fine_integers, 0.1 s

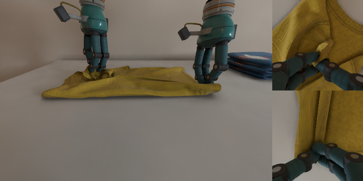R 453 -187 829, -26 0 -97, 97 -1 -26, 0, tips 0 -5 144, 12 1 144, -12 7 147. L 509 125 852, -12 11 -99, 69 72 0, 0, tips 0 6 143, 12 -6 146, -12 -7 145. Base. Head 0 29. Camera 188 0 946, 88 0 -48, 0 -100 0
45339,-18700,82926,-20969,-20748,2764,0,0,-537,14408,1152,92,14414,-1151,712,14664,50928,12462,85197,-11172,-27737,-848,0,0,590,14324,1151,-613,14551,-1151,-677,14529,0,0,0,0,4985

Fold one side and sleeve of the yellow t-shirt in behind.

45156,-18692,83299,-21046,-20826,2627,18,0,260,14010,1151,-140,14362,-1151,-71,14301,50790,12456,85397,-12378,-27373,-821,57,0,31,14097,1151,7,14282,-1152,-122,14305,-2,0,0,1,4982
